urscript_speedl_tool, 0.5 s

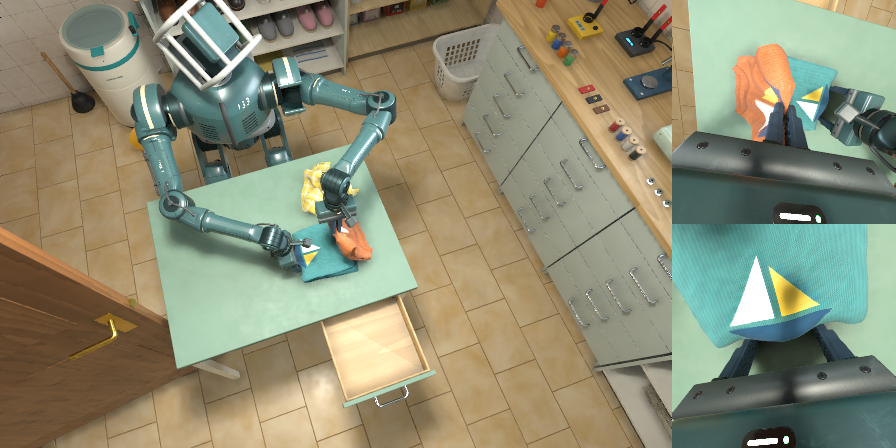R -133 1364 475, 24 97 6, 26 -1 -97, 79. L 2 1200 510, 1 98 -22, -96 -6 -27, 5. Base. Camera 2184, 0 92 40, 100 0 0

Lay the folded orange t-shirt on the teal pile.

speedl(in_tool([0.017, -0.001, 0.004, 0.00, 0.09, 0.00]), a=5) # right
rq_move(73) # right
speedl(in_tool([0.000, 0.016, -0.014, 0.00, 0.00, 0.00]), a=5) # left
rq_move(255) # left
set_base([0.000, 0.000, 0.000])
